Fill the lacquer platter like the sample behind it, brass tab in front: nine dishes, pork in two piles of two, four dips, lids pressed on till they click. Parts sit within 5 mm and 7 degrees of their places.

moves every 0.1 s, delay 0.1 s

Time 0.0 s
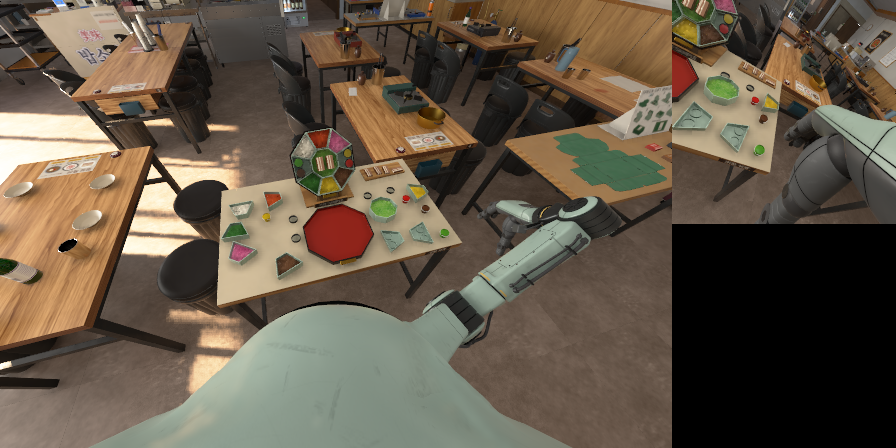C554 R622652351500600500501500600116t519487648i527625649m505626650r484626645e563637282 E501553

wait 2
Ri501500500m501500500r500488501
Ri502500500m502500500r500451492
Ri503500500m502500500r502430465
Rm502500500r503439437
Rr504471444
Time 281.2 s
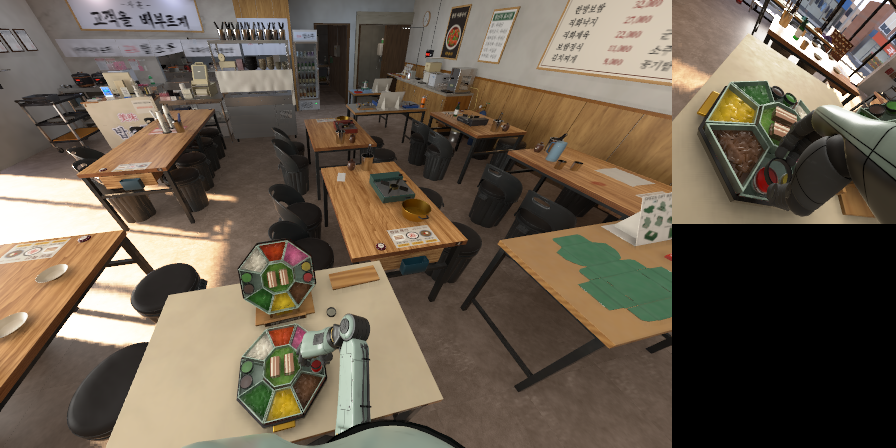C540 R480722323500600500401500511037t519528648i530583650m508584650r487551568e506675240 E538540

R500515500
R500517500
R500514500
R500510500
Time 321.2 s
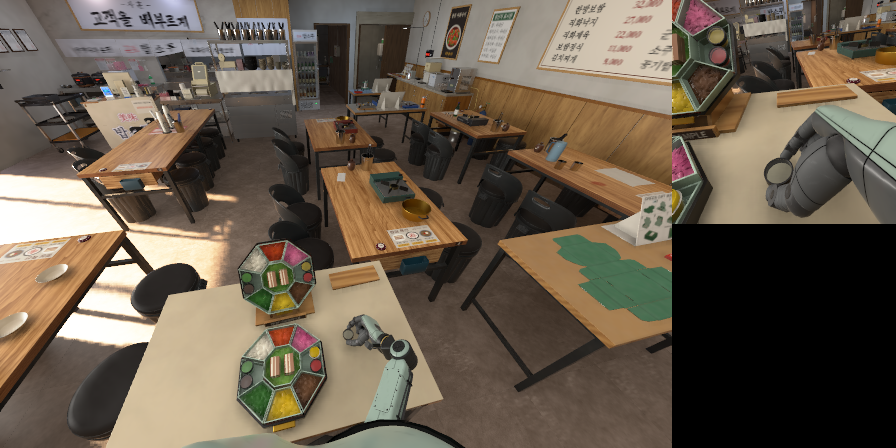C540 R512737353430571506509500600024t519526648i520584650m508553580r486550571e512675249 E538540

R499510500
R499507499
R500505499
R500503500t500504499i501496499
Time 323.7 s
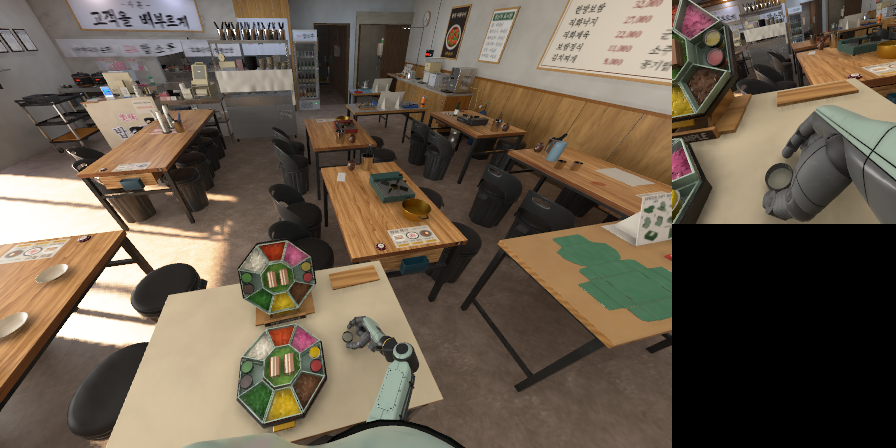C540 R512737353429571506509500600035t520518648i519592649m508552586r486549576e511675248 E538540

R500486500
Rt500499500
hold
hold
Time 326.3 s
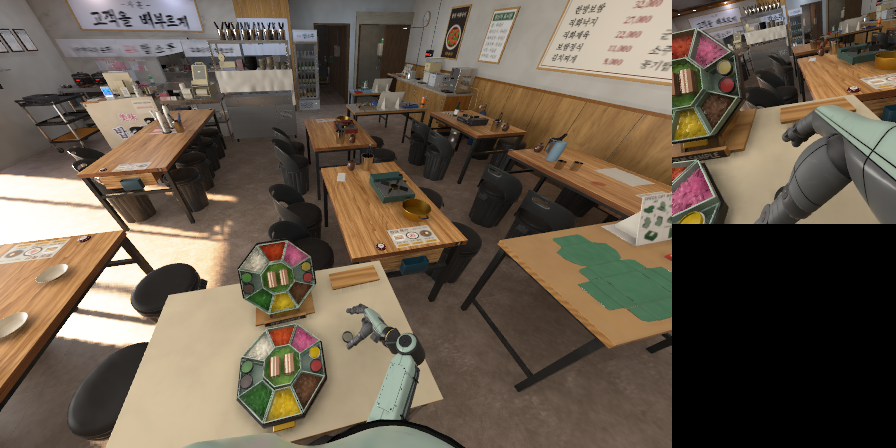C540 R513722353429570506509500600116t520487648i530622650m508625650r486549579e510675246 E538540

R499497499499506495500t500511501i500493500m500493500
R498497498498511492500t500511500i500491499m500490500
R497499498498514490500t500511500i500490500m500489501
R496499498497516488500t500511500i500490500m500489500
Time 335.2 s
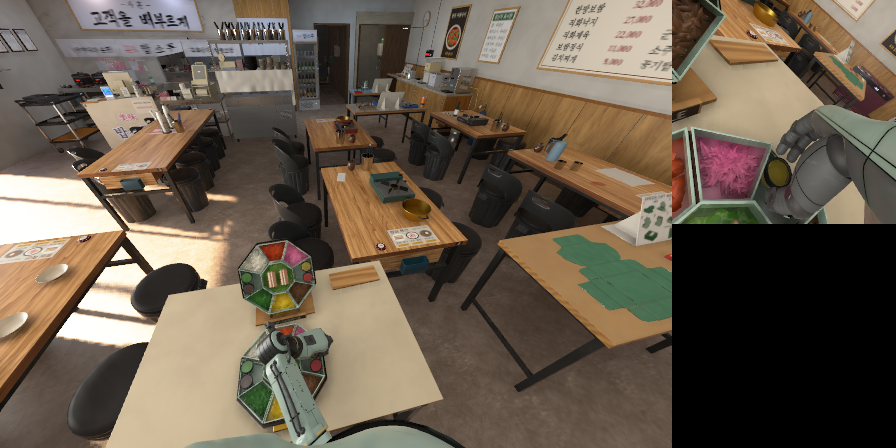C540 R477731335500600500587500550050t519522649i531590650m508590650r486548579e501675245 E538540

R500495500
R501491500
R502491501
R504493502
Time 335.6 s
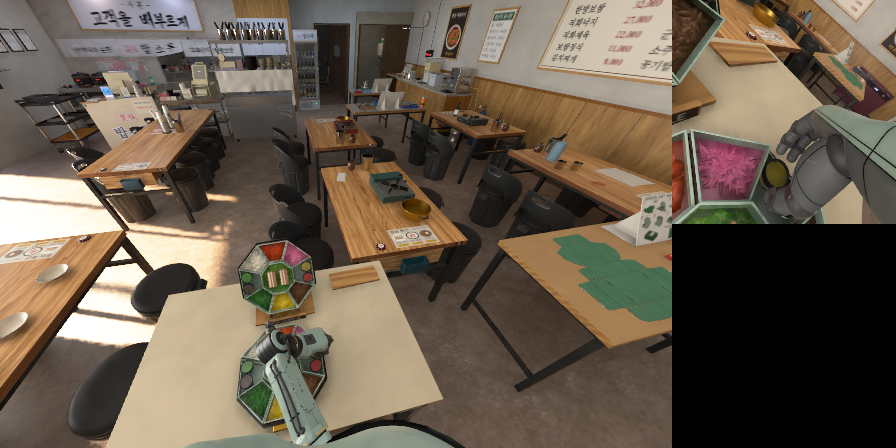C540 R478728335500600500587500550050t519522649i531590650m508590650r486548580e501675245 E538540

R509495506
R514498509
R514500509
R511502507
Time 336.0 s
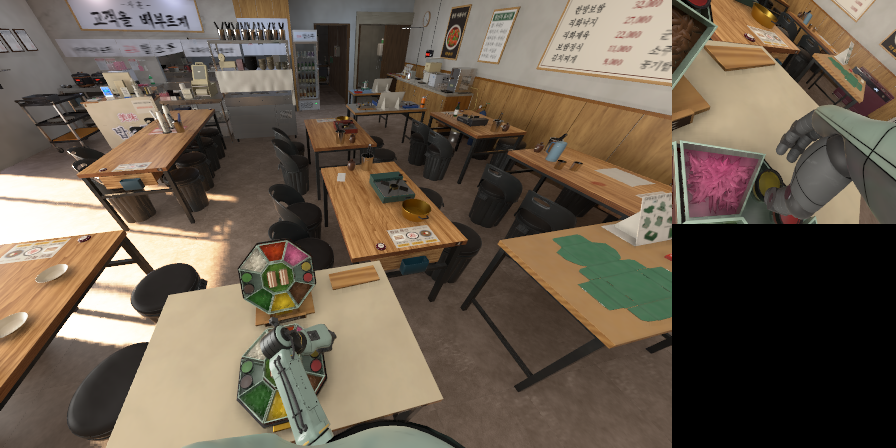C540 R483727338500600500587500550050t519522649i531590650m508590650r486548580e502675245 E538540

R507503504
R502505501
R500511500
R500516500
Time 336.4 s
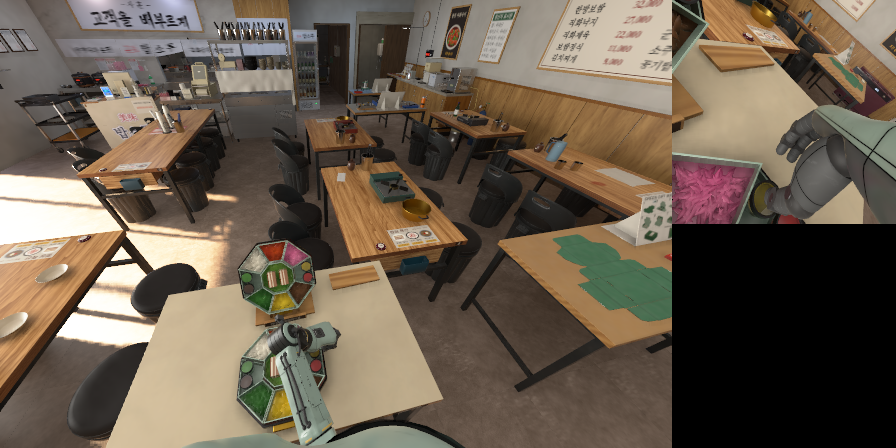C540 R484729340500600500587500550050t519522648i531590650m508590650r486548580e502675245 E538540

R501515499
R501516498
R501516499
R501514499t502499501
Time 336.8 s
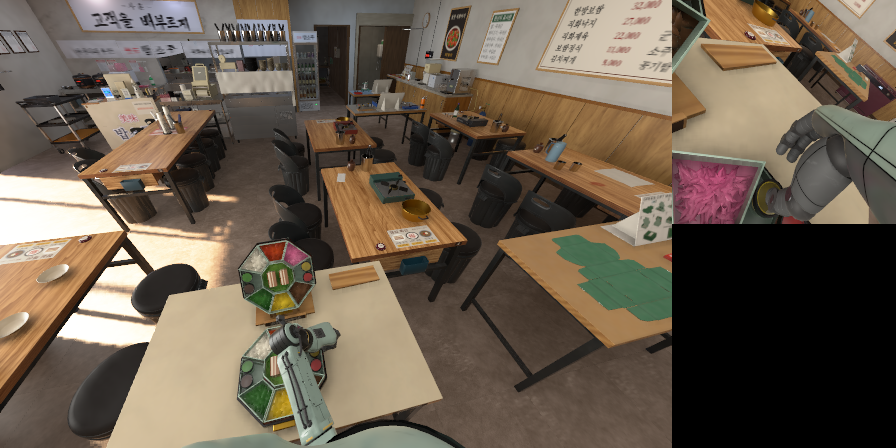C540 R484730341497600500586502550049t518522648i531590650m508590650r486548580e502675247 E538540

R501509498
R501502498t503499502
R500496498t503499502
R498492498
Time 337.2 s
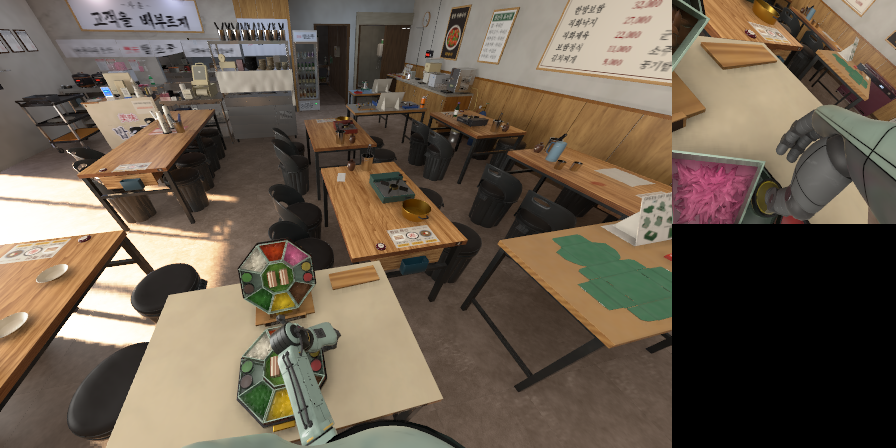C540 R484729340498600500587502550050t520522649i531590650m508590650r486548580e502675245 E538540

R492492495t501500500
R487495492t499501499
R486499491
R488503492
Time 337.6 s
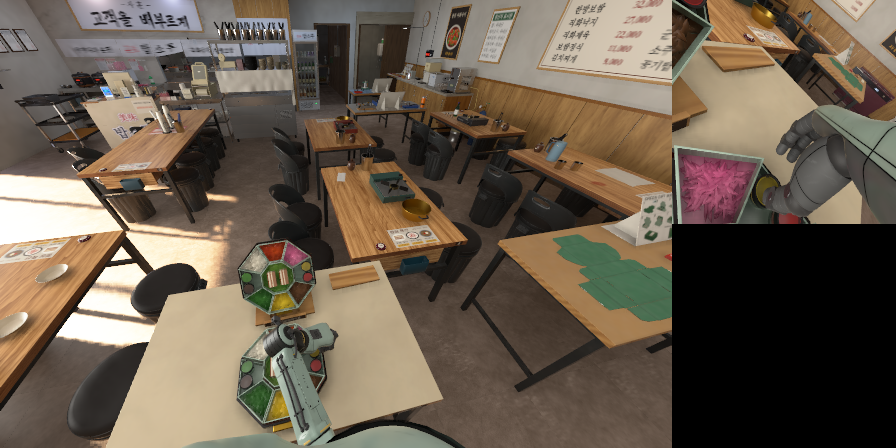C540 R480726337500600501587500550050t520522649i531590650m508590650r486548580e502675245 E538540

R492508495t499500500
R497511498t499502500i500498500m500499500
R499510499t499505500i500494500m500495500
R500508500t500509500i500491500m500492500
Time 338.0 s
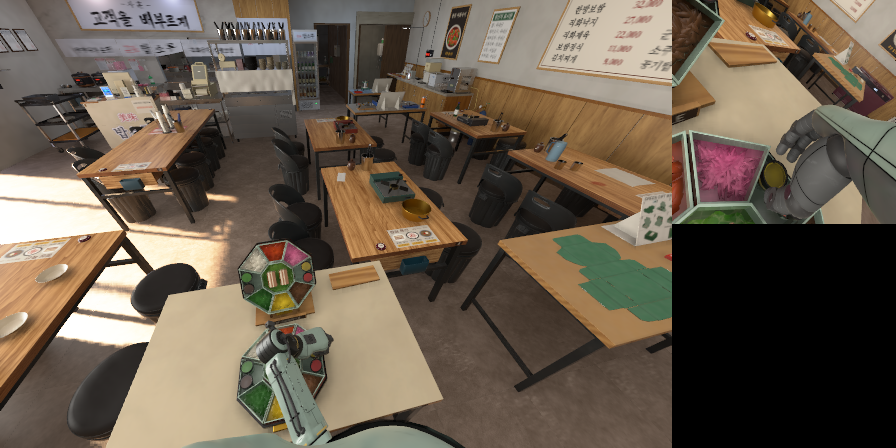C540 R478730335500600500587500550048t520523649i531589650m508590650r486548580e501675245 E538540

R500505500t500506500i500495500m500490500
Rt500500499m500495500
Rt500502500i499498500m500500499
Rt501506499i499496499m500499499r500501498
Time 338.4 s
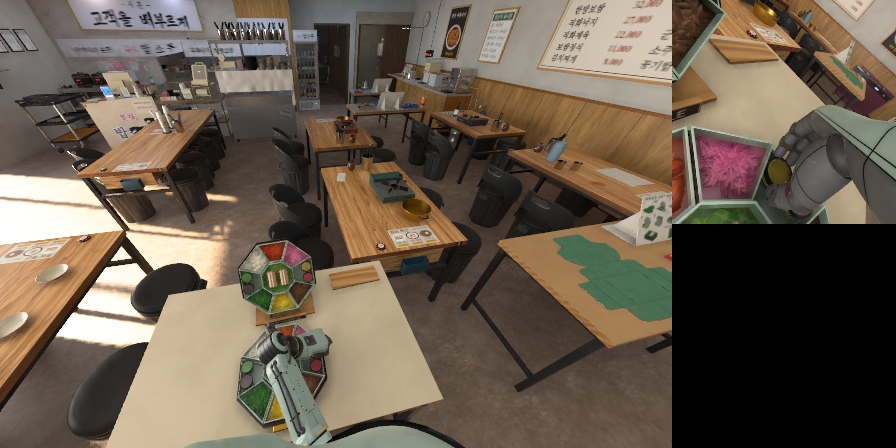C540 R478732335500600500587500550039t519526649i531584650m508583650r486548580e501675245 E538540

R500500500t501509499r500500496
R500498500i500496499m500498500
R500496500r500500496
R500496500t500507499m500497499r500500497
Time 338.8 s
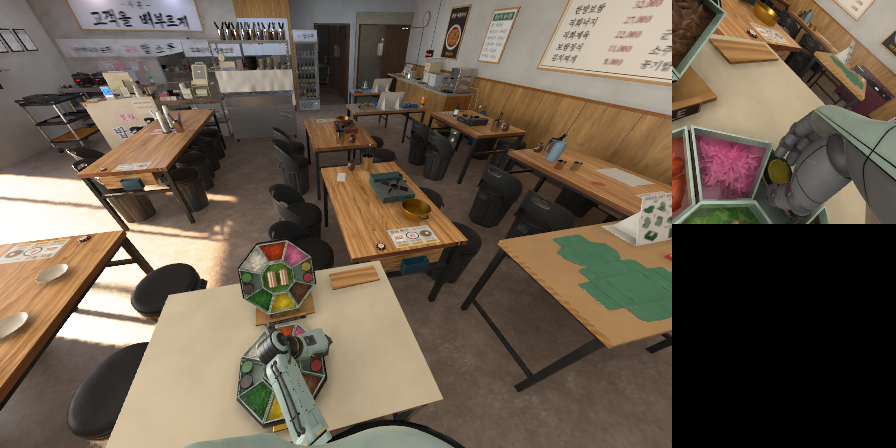C540 R478731335500600500587500550037t519528649i531583650m508584650r486548575e501675245 E538540

Rr500500497
R500499500r500501497
hold
hold
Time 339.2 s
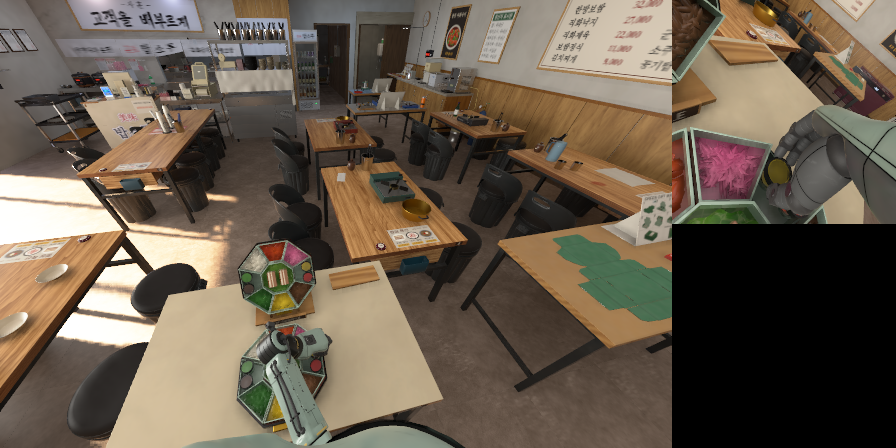C540 R478730335500600500587500550037t519528649i531583650m508583650r486549572e501675245 E538540

R500502500r500501498
R500504500
R500504500
R500503500t501505499i499497499m500498499
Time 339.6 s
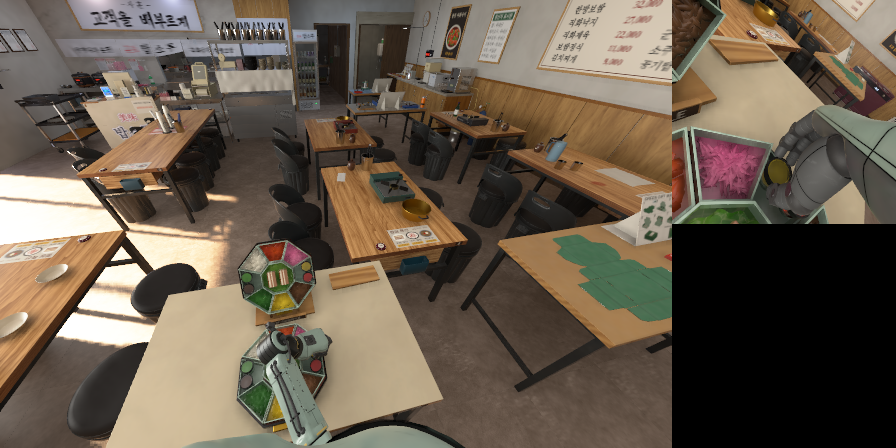C540 R478731335500600500587500550037t519528649i531583650m508583650r486550570e501675245 E538540

R500502500t500502500i500499500m500499500
Rt500499500i500501500m500501500r500500501
hold
Rt500499500i500501500m500501500
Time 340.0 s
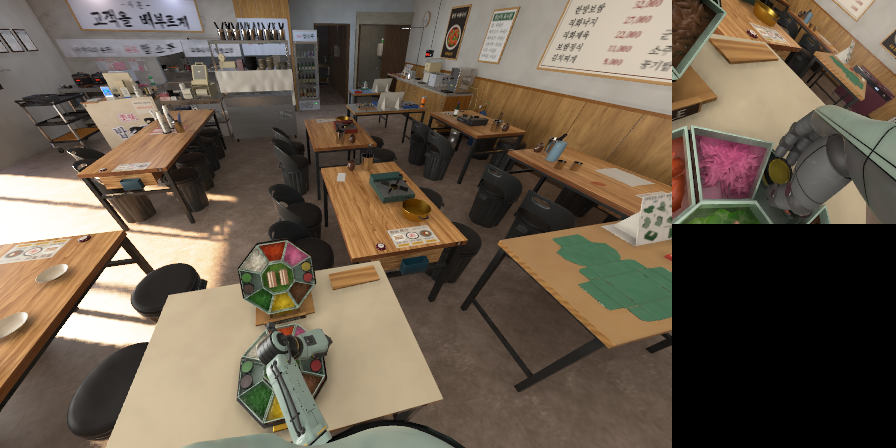C540 R478732335500600500587500550040t519527649i531585650m508584650r486550570e501675245 E538540

Rt500499500i500501500m500501500
Rt500497500i500503500m500503500
Rt500495500i500506500m500506500r500499502
Ri500505500m500505500r500498505
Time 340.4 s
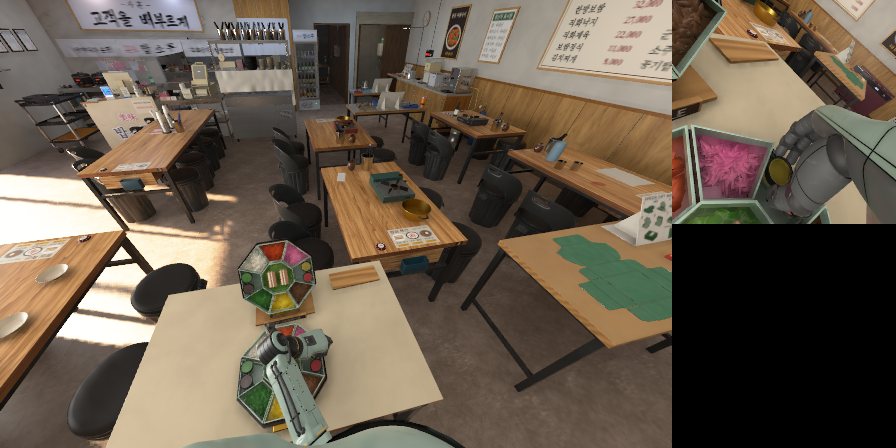C540 R478732335500600500587500550045t519524649i531588650m508588650r486550571e501675245 E538540

Rt501498500r500499506
Rr500499506
Rr500500504
hold
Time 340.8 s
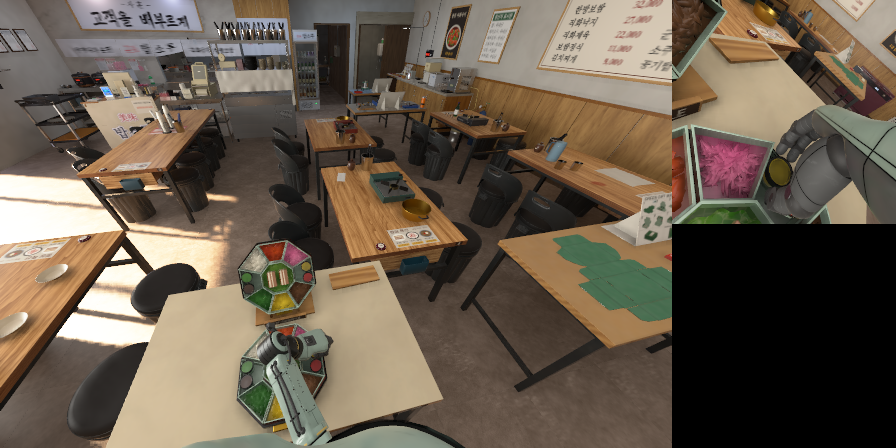C540 R478732335500600500587500550050t519522649i531591650m508591650r486548578e501675245 E538540

Rr500500501
Rr500500501
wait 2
R500496500
R500490500
R500484500
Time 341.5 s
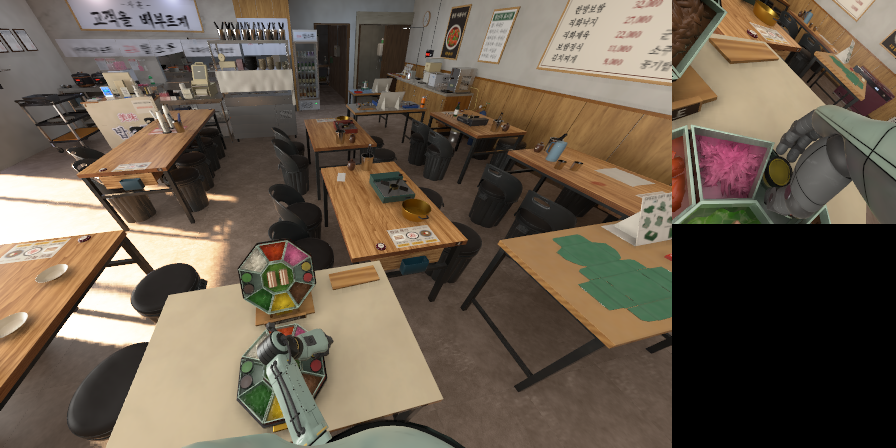C540 R478731335500600500587500550050t520522649i531591650m508591650r486548580e501675245 E538540

R500480498500499500500t500498500i499501500m500501500
R500477492500495500500t500495500i499505500m500505500
R499476484500491500500t500492500i500508500m500508500
R498473475500486500500t500490500i500510500m500511500
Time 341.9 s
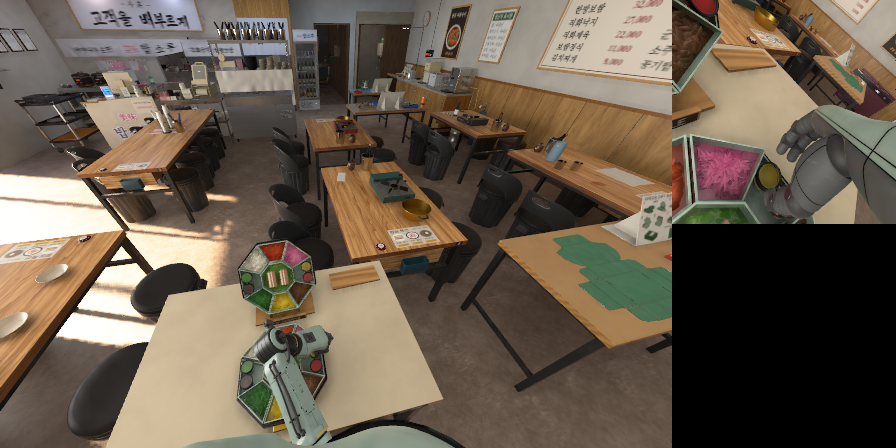C540 R477720331500600501583500556059t519518649i530595650m508595650r486548580e504675241 E538540

R497470467500482500500t500489500i500511500m500511500
R496468461499479499500t500488500i500511500m500511500
R496468459499477499500t500488500i500511500m500511500
R496472462499478500500t500488500i500511500m500511500
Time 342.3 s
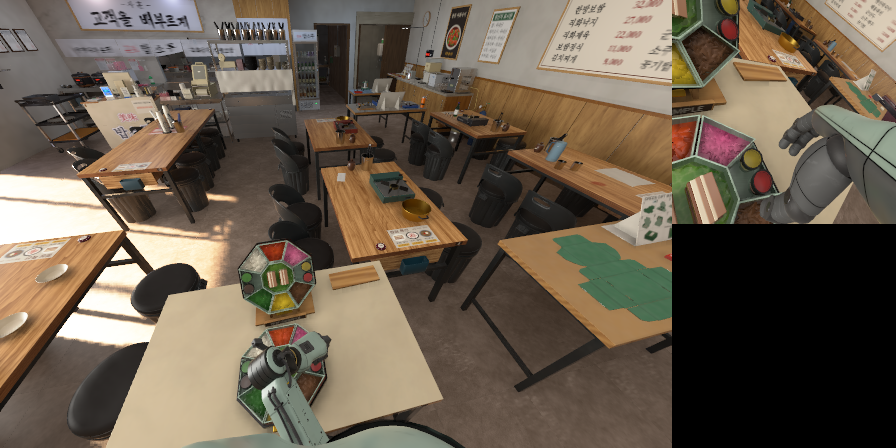C540 R476708318501600501565499576083t519506649i531607650m508607650r486548580e515674228 E538540

R497477467499481501500t500488500i500510500m500511500
R497484476499486501500t500489499i500511499m500511500
R498490485499491500500t500499500i500501500m500502500
R499496493499495500500t500499500i500502500m500502500
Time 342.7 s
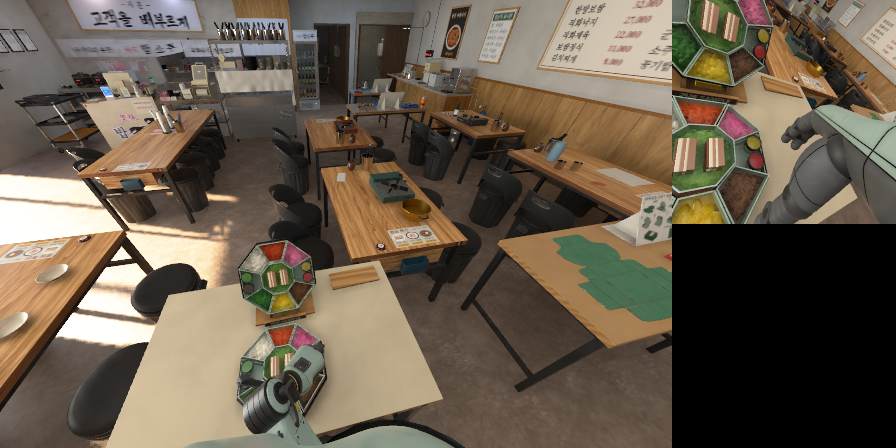C540 R474699305500600501544499590112t519491649i531621650m508621650r486548580e524672222 E538540

Rt500497499i500503500m500504500
R500500500t500494499i500504500m500506500
Ri500503499
hold
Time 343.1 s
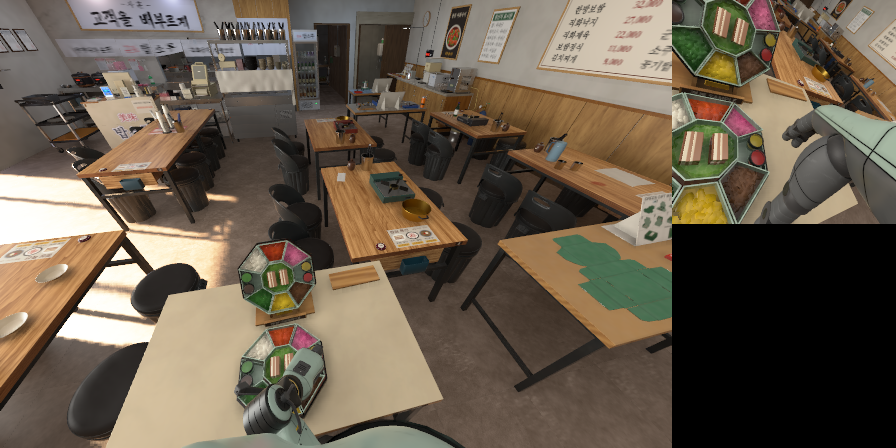C540 R474698304500600500542500591116t519488648i531624650m508625650r486548580e525672221 E538540

hold
hold
hold
hold
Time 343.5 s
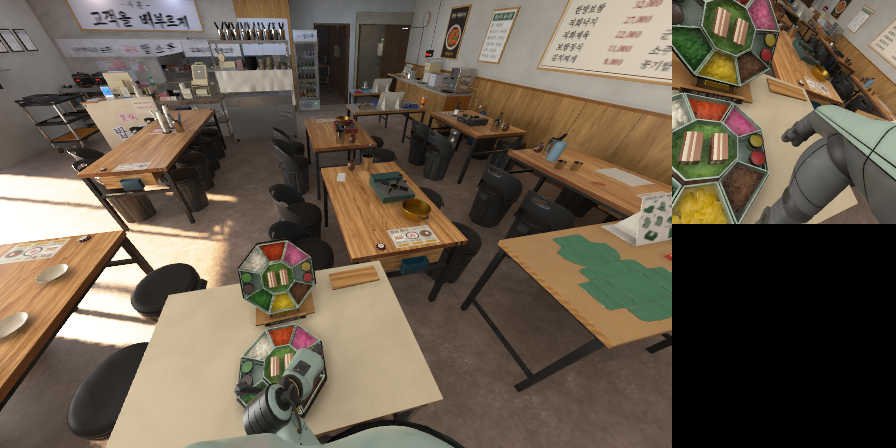C540 R474698304500600500542500591116t519487647i531620651m508626650r486548580e525672221 E538540

hold
hold
hold
hold
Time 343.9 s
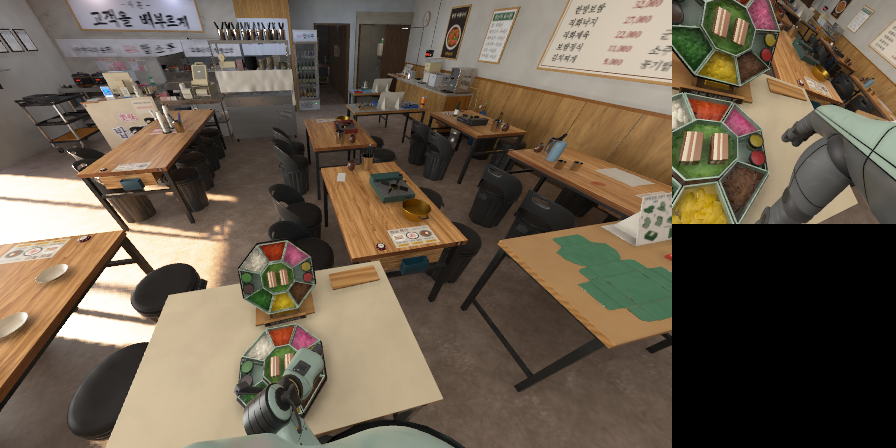C540 R474698304500600500542500591116t519487647i531620651m508626650r486548580e525672221 E538540

hold
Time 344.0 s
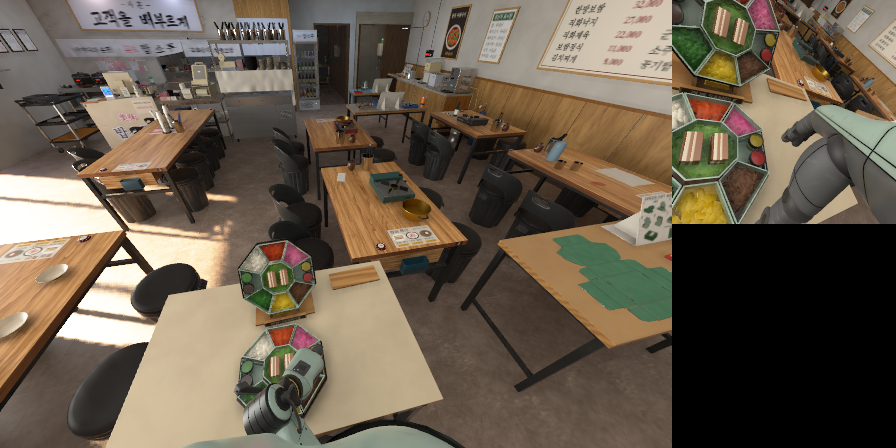C540 R474698304500600500542500591116t519487647i531620651m508626650r486548580e525672221 E538540

hold
hold
hold
hold
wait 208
done
